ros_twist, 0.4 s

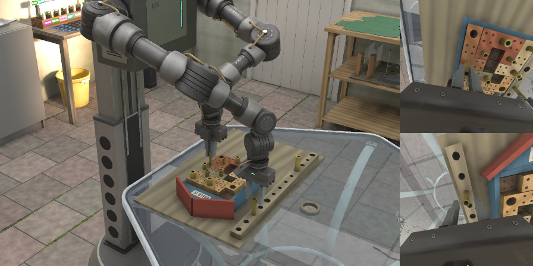R 571 -112 821, -1 0 -100, -100 2 1, 34. L 329 -13 858, 0 0 -100, 100 -2 0, 11. Base. Camera 1184 -1312 1772, -50 72 -47, 82 57 1

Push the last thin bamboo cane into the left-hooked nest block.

right_twist: {linear: {x: 0.000, y: -0.001, z: -0.027}, angular: {x: 0.00, y: 0.00, z: 0.00}}
right_gripper: {position: 0.034}
left_twist: {linear: {x: 0.000, y: 0.000, z: -0.068}, angular: {x: 0.00, y: 0.00, z: 0.00}}
left_gripper: {position: 0.000}
cmd_vel: {linear: {x: 0.000, y: 0.000}, angular: {z: 0.000}}
